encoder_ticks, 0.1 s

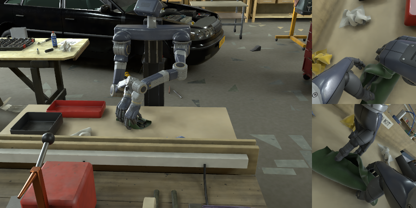R joints 17 18 -44 104 -15 -93 47, 483 -138 838, 0 0 -100, 92 -40 0, 49, tips 15 14 124, 21 79 125, 4 78 125, -13 73 122, -28 74 109. L joints -7 79 -87 39 85 -70 2, 558 -77 857, -35 22 -91, -64 66 41, 82, tips 15 2 125, 24 -95 125, 6 -95 125, -10 -40 66, -21 -39 60. Torso joints 562. Base. Camera 2179 155 1744, -90 -6 -43, -6 100 -1
2241,2258,1550,3232,1872,986,2588,49,15,14,124,21,79,125,4,78,125,-13,73,122,-28,74,109,1967,2945,1061,2492,3017,1251,2075,82,15,2,125,24,-95,125,6,-95,125,-10,-40,66,-21,-39,60,562,0,0,2048

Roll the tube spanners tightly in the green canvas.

2241,2258,1550,3232,1872,987,2588,46,15,16,124,21,77,124,4,77,125,-13,73,122,-28,75,109,1948,2946,1066,2462,3028,1224,2029,62,15,-7,125,24,-84,125,6,-83,125,-10,-40,66,-21,-39,60,562,0,0,2048
